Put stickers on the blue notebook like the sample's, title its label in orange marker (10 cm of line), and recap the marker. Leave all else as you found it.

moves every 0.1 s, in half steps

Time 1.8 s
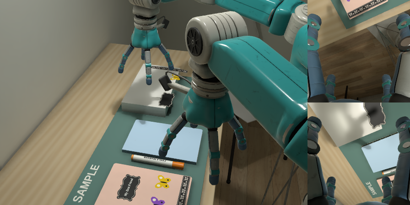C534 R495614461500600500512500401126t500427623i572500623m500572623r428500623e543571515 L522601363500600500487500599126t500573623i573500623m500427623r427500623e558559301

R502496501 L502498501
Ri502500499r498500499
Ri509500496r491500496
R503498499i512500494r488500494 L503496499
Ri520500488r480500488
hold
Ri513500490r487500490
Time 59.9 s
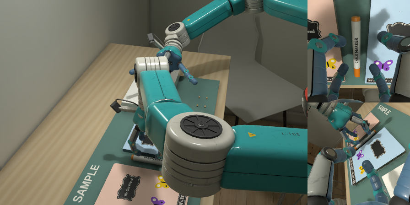C534 R506621457474519405504598519019t500484623i596500609m500517623r407500612e585581526 L498640406498600499448500586062t500543623i532500623m500468623r467500623e515580337

R501498505465496508500 L506498478t500488500i495500500m500505500r505500500
R501498505468496507500 Lt500488500i496500500m500504500r505500500
R501498503479498504500 Lt500491500i499500500m500501500r501500500
Lt500497499i491500498m500509498r509500498
Lt500498500i499500500m500501500r501500500
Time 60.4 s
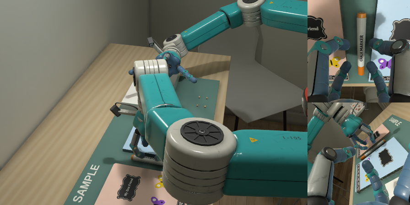C534 R506620459476500403500600500019t500484623i596500609m500517623r407500612e585593526 L498640404500600500449500586041t500530623i525500623m500475623r474500623e515580334

Lt500496499i494500498m500506498r506500498
Rt500499500r498500498 Lt500489497i489500495m500512495r512500495
Rt500492503i497500503m500508503r501500501 Lt500484494i480500490m500520490r521500490
Rt500473506i490500508m500526505r508500505 Lt500486494m500518491
R503498499t500459504i482500513m500545503r515500509 Lt500490496i489500495m500511495r511500495
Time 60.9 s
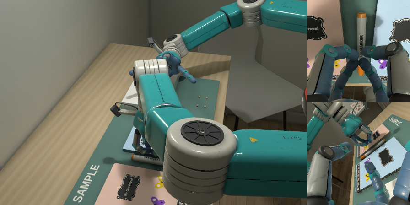C534 R506620458476500403500600500047t500469628i592500613m500529627r412500615e585592526 L498640404500600500448500586008t500514617i508500614m500492615r493500615e515580334

Rt500453497i479500512m500548497r517500509 Lt500496499i497500499m500503499r503500499
Rt500466494m500536494r513500506 Li499500501
Rm500520495 Lt500500501m500502500r501500500
Ri497500501
Rm500503499r501500501 Li498500499
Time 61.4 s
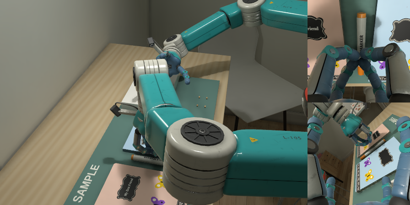C534 R506620458476500403500600500126t500428623i573500623m500572623r427500623e585593526 L498640404500600500448500586006t500512617i508500616m500492616r492500616e515580334

Rt500499500 Lr502500499
Lt500515506i519500507m500481507r481500507
hold
Lm500483506
hold
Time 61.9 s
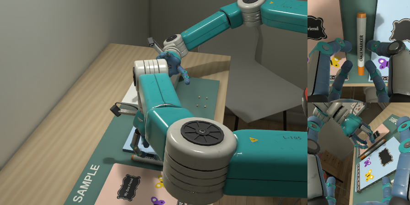C534 R506620458476500403500600500126t500427623i573500623m500572623r427500623e585593526 L498640404500600500449500586037t500526623i524500622m500475623r475500622e515580334

Rt500507500i493500500m500493500r507500500 L503500499
Rt500512500i487500500m500488500r512500500 L506508497
Rt500511500i488500500m500488500 L511514497502498501500
Rt500509499i489500499m500489499r510500499 L511518497
Rt500506500i489500500m500489500r510500500 L511514497
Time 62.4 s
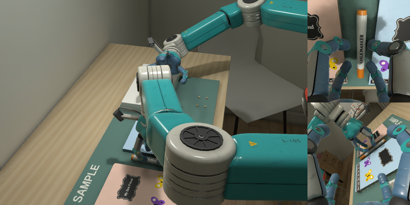C534 R506620458476500403500600500104t500441623i558500623m500558623r441500623e585593526 L500644404499600501448499585039t500527623i526500623m500474623r474500623e515582333

Rt500506500i488500500m500489500r511500500 L506506497499500502500
Rt500505500i487500500m500488500r512500500
Rt500506500i488500500m500488500r511500500
Rt500507500i488500500m500488500r511500500
Rt500508500i488500500m500488500r512500500
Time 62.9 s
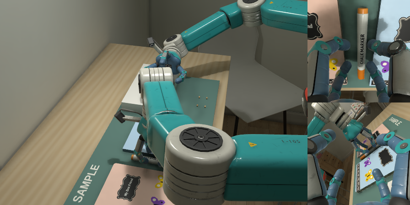C534 R506620458476500403500600500081t500449623i543500623m500543623r455500623e585593526 L500645404499600500448499585039t500527623i526500623m500474623r474500623e515582333

Rt500509500i488500500m500488500r512500500
Rt500509500i488500500m500488500r512500500 L503498499
Rt500511500i489500500m500488500r512500500
Rt500512500i495500500m500494500r506500500
Rt500512500i495500500m500495500r506500500
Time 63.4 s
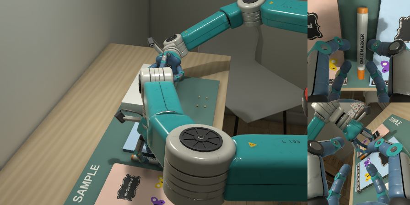C534 R506620458476500403500600500049t500465623i527500623m500527623r471500623e585593526 L501645404499600500448499585039t500527623i526500623m500474623r474500623e515582333

Rt500512500r504500500
Rt500504499i491500498m500491498r509500498
Rt500504500i499500500m500499500r502500500
Rt500505498i494500498m500494498r507500498 L502502501
Rt500503500i503500500m500503500r498500500 L502510501
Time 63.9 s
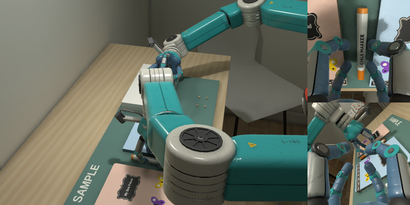C534 R506620458476500403500600500033t500475623i522500622m500522622r478500623e585593526 L501645404499600500448499585039t500527623i526500623m500474623r474500623e515582333

L501516498
Ri504500501r497500501 L501514498
Ri502500501m500502501 L502506501
L504500505
L505498507
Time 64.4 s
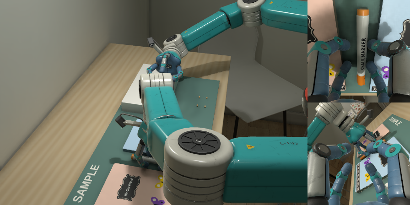C534 R506620458476500403500600500036t500475623i525500623m500525623r475500623e585593526 L501648404499600500448499585039t500527623i526500623m500474623r474500623e515584334

L504498509
L504498509r499500501
hold
L502496501
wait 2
L499500497
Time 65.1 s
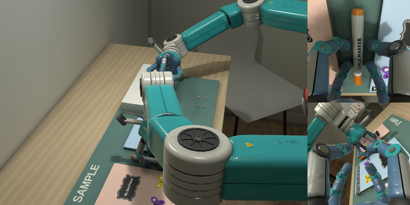C534 R506620458476500403500600500037t500475623i525500623m500525623r475500623e585593526 L501648406499600500448499585039t500526623i526500623m500474623r474500623e515584335

L499504495
L500506493
L502504497
hold
Lt500496500i497500500m500504500r505500500
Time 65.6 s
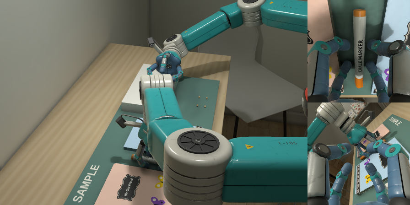C534 R506620458476500403500600500037t500475623i525500623m500525623r475500623e585593526 L501650405499600500448499585039t500526623i526500623m500474623r474500623e515585334

Lt500495500i496500500m500505500r505500500
Lt500495500i496500500r505500500
Lt500495500i496500500m500505500r506500499
Lt500495500i496500500m500505500r506500499
Lt500495500i496500500m500505500r506500500
